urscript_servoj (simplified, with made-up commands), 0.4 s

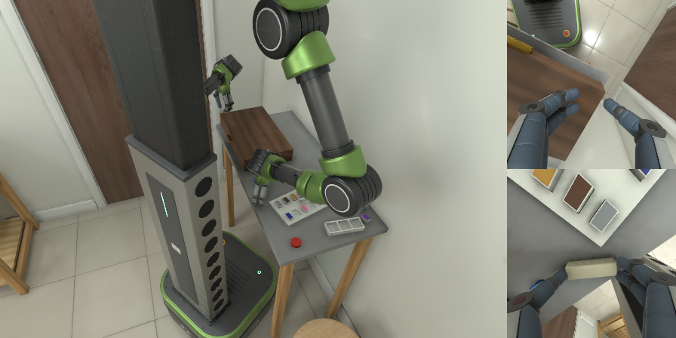R joints -77 -46 117 -40 -50 -105, 155 -118 822, -2 4 -100, -91 -40 0, 67, tips 0 -42 145, 12 42 147, -12 42 147. L joints 4 -11 113 -39 -90 -108, 399 311 913, 0 0 -100, 16 99 0, 34, tips 0 26 145, 12 -25 146, -12 -25 147. Torso joints 738. Base. Camera -489 -590 1700, 57 46 -68, 64 -77 2
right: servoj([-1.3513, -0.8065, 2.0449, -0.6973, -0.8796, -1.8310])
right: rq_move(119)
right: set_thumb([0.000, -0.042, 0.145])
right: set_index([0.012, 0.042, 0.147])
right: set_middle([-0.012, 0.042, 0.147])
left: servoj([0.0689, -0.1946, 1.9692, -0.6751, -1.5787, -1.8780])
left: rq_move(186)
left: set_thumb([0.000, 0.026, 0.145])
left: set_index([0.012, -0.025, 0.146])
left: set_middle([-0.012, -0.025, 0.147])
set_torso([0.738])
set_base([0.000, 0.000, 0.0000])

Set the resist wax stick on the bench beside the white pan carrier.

right: servoj([-1.3516, -0.8065, 2.0441, -0.6981, -0.8789, -1.8299])
right: rq_move(97)
right: set_thumb([0.000, -0.048, 0.145])
right: set_index([0.012, 0.047, 0.147])
right: set_middle([-0.012, 0.047, 0.147])
left: rq_move(187)
set_base([0.000, 0.000, 0.0003])
